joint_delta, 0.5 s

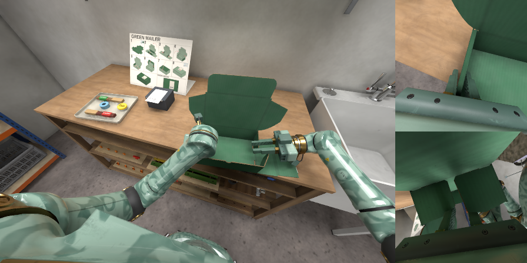R joints 47 33 -38 78 143 -93 130, 504 -109 866, -15 93 -33, -99 -13 8, 27. L joints 27 3 -38 119 42 -147 98, 471 113 837, 50 20 -84, 19 -97 -12, 16. Torso joints 266. Base. Head 17 50. Camera 166 24 1297, 62 19 -76, 29 -96 0

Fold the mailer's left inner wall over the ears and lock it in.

R502495492484502490503501 L505509479494501509481485 T499 B500500500
